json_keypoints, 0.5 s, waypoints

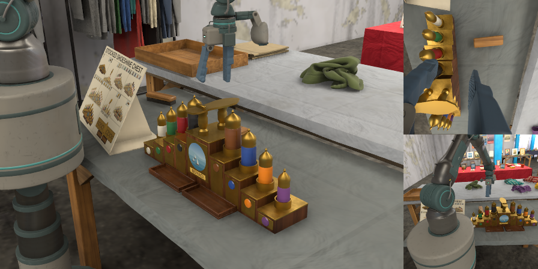R 573 -203 974, 0 0 -100, 99 -11 0, 65. Base. Camera -52 -1373 1340, 39 84 -38, 90 -43 -3
{"arm": {"points": [573.6, -203.0, 1094.1, 531.2, -198.2, 974.3, 615.4, -207.3, 974.0]}, "base": [0.0, 0.0, 0.000]}

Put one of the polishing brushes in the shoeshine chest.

{"arm": {"points": [625.9, -155.8, 1027.8, 600.8, -121.1, 908.0, 650.9, -189.4, 907.6]}}
